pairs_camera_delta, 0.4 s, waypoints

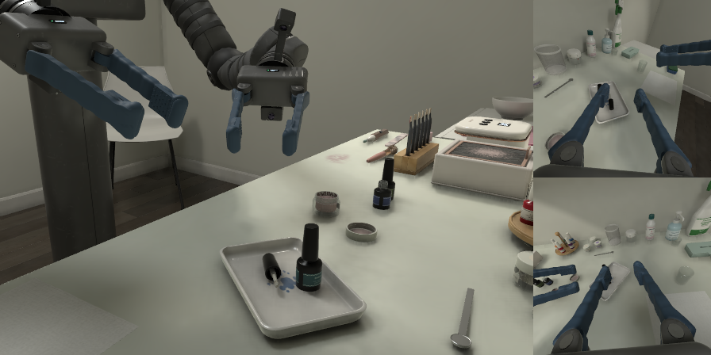R -111 -63 416, 79 55 -28, -47 26 -84, 46. L -6 -48 531, -11 61 -78, -99 -6 9, 50. Camera 264, 2 -95 -31

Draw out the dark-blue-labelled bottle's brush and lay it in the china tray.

done
